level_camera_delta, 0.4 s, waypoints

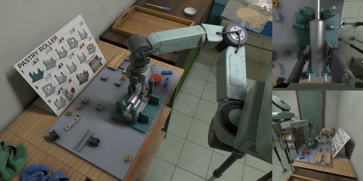R 9 704 565, 0 100 0, 89 0 -46, 35. Camera 845, 0 77 63, 100 0 0

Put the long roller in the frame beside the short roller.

R500509500500500501491
